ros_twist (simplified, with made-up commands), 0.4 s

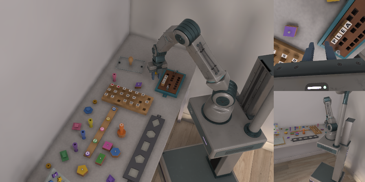R 289 -365 91, -1 0 -100, -100 -3 1, 28. Base. Camera 772 822 1413, -19 -63 -75, -97 24 5

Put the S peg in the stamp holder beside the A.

twist: {linear: {x: 0.109, y: 0.051, z: 0.000}, angular: {x: 0.01, y: 0.00, z: 0.71}}
gripper: {position: 0.028}
cmd_vel: {linear: {x: 0.000, y: 0.000}, angular: {z: 0.000}}
